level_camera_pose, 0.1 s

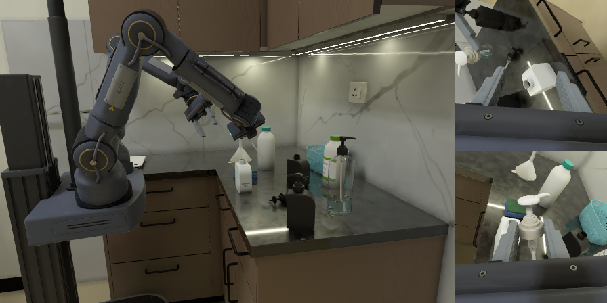R 59 169 1022, 6 41 91, 88 -46 15, 31. L -77 167 1128, 41 73 -55, -64 66 39, 65. Base. Camera 411, -1 22 97, 100 3 0
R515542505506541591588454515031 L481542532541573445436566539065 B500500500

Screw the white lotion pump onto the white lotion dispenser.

R513541519506517598598479498001 L483548533536586464455550574065
